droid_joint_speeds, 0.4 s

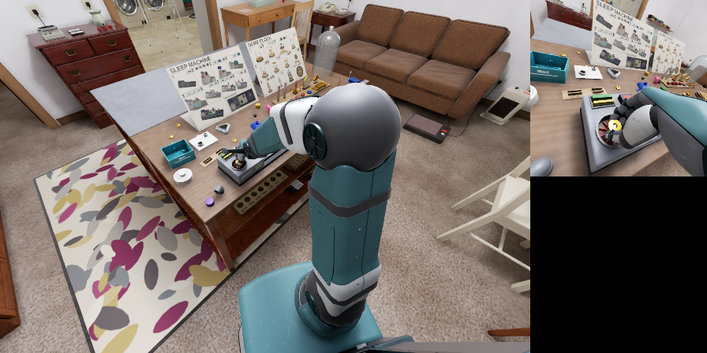R joints -11 13 124 1 31, 563 131 83, 7 33 -94, 98 -22 0, 17, tips 16 31 125, 24 63 125, 6 63 124. Torso joints 485. Base. Head -13 51. Camera 15 156 652, 62 -14 -77, -23 -97 0

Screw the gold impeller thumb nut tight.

[0.00, 0.00, 0.00, 0.00, 0.01, 0.80, -0.001, -0.054, 0.017, 0.003, 0.025, 0.006, 0.001, 0.028, 0.008, 0.000, 0.000, 0.000, 0.000, 0.00, 0.00]
